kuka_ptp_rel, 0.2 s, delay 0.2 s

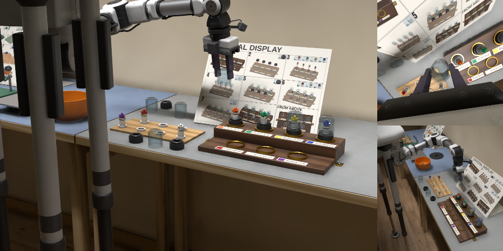R joints 0 100 79 107 87 95 104, 545 -401 996, 15 -9 -98, -53 -85 0, 43. Torso joints 614. Base. Camera -1150 -721 1355, 93 24 -29, 25 -97 0

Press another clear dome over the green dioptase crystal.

PTP_REL {A1 7.28, A2 0.13, A3 1.88, A4 -5.91, A5 0.44, A6 -0.37, A7 -3.17}
GRIP(33.4)
